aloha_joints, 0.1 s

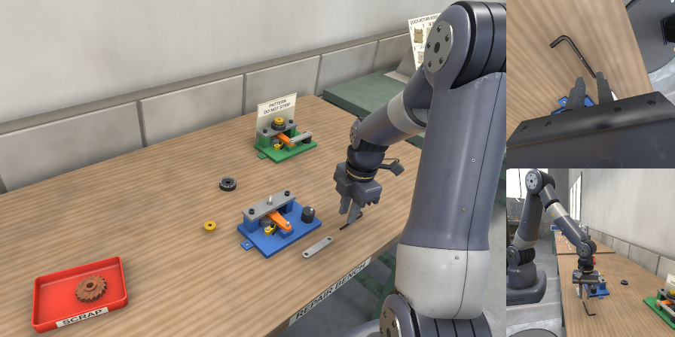R joints 36 30 103 0 47 -113, 368 -226 46, 0 0 -100, -97 23 0, 22. Torso joints 484. Base. Camera 14 365 641, 63 -51 -59, -60 -80 5
[0.633, 0.519, 1.799, -0.001, 0.820, -1.973, 0.20, 0.484, 0.000, 0.000, 0.000]

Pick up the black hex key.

[0.635, 0.519, 1.797, 0.000, 0.823, -2.238, 0.20, 0.484, 0.000, 0.000, 0.000]
